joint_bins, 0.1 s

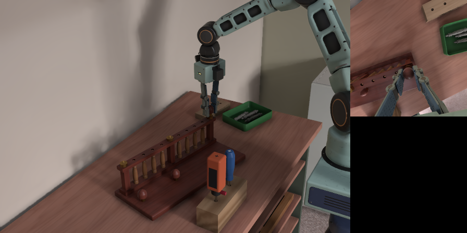R joints 47 44 44 92 -34 59 26, 542 -153 161, 0 0 -100, -32 -95 0, 26. Torso joints 430. Base. Camera -139 1143 938, 47 -74 -48, -85 -52 -4

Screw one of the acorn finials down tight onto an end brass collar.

122 125 119 128 134 126 166 40 128 128 128 128
